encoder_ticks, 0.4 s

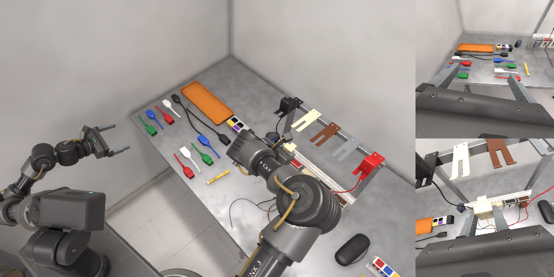R joints 119 8 -118 97 -72 -23 10, 678 -132 355, 75 -17 -64, -22 -98 0, 34. L joints -38 48 55 140 -50 -16 -111, 403 470 269, 91 -16 -38, -25 -95 -19, 110. Torso joints 780. Camera 128 -306 1191, 42 41 -81, 62 -78 -7
3404,2143,707,3148,1228,1784,2157,34,1621,2590,2671,3637,1483,1863,781,110,780

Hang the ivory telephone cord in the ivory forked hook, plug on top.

3499,2103,705,3051,1245,1914,2087,0,1622,2591,2670,3637,1483,1862,783,110,779
